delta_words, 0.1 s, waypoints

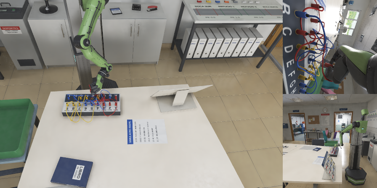R -292 1183 974, -83 44 -35, 38 -2 -92, 1, tips 17 36 106, 18 58 108, 7 45 63, -10 43 56. Base. Camera 1358, 6 77 63, 100 -8 0

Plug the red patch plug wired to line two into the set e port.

R left 1 down 12 away 9 cw 2 close 1t503521486i504480486m500500500r500500500 B500500500
